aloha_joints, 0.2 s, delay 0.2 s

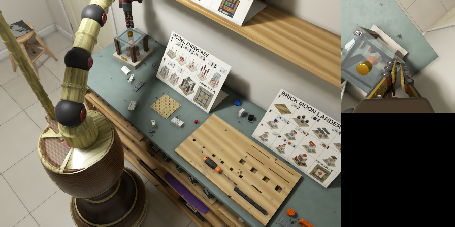R joints -40 52 9 42 0 76 -109, 655 522 189, 0 0 -100, 52 85 0, 8. Torso joints 212. Base. Camera -54 -830 1298, 35 47 -81, 79 -61 -1
[-0.695, 0.915, 0.156, 0.737, 0.003, 1.323, -1.897, 0.06, 0.212, 0.000, 0.000, 0.000]

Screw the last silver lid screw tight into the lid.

[-0.699, 0.892, 0.170, 0.765, -0.002, 1.305, -0.904, 0.00, 0.212, 0.000, 0.000, 0.000]
